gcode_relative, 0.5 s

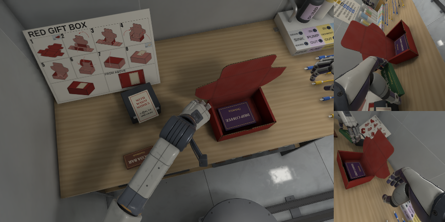R 504 -222 228, 15 12 -98, 78 60 19, 36, tips 15 21 124, 21 72 125, 3 73 125, -12 73 122, -27 75 109. L 501 193 133, 27 12 -96, -41 91 0, 96, tips 15 13 122, 21 -110 123, 4 -107 125, -13 -104 122, -28 -100 104. Base. Camera 251 338 921, 36 -9 -93, -23 -97 0

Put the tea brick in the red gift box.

T1 G91 G1 X0.0 Y0.0 Z0.0 A0.0 B0.0 C0.0 S35.7
T2 G91 G1 X5.2 Y-119.8 Z-4.4 A-0.1 B0.1 C-13.8 S91.8
